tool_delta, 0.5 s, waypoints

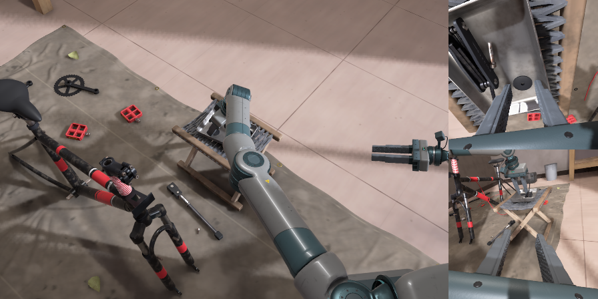R 533 1240 878, -94 26 23, 31 33 89, 45. L -27 1306 1033, -31 93 22, -64 -3 -77, 41. Camera 1596, 1 81 58, 100 -1 0

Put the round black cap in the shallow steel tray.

L480514405500500500500
